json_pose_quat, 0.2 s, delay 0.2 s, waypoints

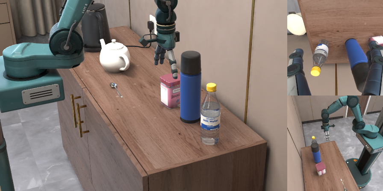R 488 -136 272, 0 0 -100, 0 100 0, 106, tips 0 -63 122, 10 62 123, -10 62 123. Camera -95 -1437 899, 32 83 -45, 93 -38 -4
{"arm": {"position": [0.488, -0.136, 0.272], "rotation": [0.000, 0.000, -1.000, 0.000], "gripper": 0.106, "thumb": [0.000, -0.063, 0.122], "index": [0.010, 0.062, 0.123], "middle": [-0.010, 0.062, 0.123]}}

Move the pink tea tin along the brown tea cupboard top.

{"arm": {"position": [0.491, -0.128, 0.266]}}
